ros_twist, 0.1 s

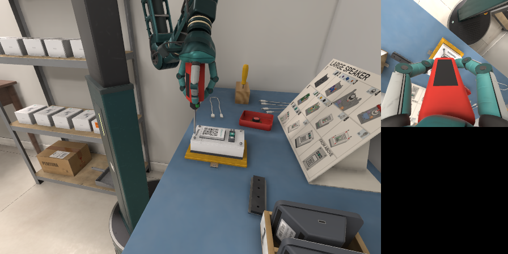R 31 -338 1058, -1 2 -100, 70 71 0, 37, tips 0 -29 151, 26 15 151, -18 11 151. Base. Camera -290 -746 1239, 52 71 -48, 81 -59 0

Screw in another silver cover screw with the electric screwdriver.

twist: {linear: {x: -0.002, y: -0.004, z: -0.018}, angular: {x: 0.00, y: 0.00, z: 0.00}}
gripper: {position: 0.023}
thumb: {thumb_x: 0.000, thumb_y: 0.000, thumb_z: 0.000}
index: {index_x: 0.000, index_y: 0.000, index_z: 0.000}
middle: {middle_x: 0.000, middle_y: 0.000, middle_z: 0.000}
cmd_vel: {linear: {x: 0.000, y: 0.000}, angular: {z: 0.00}}
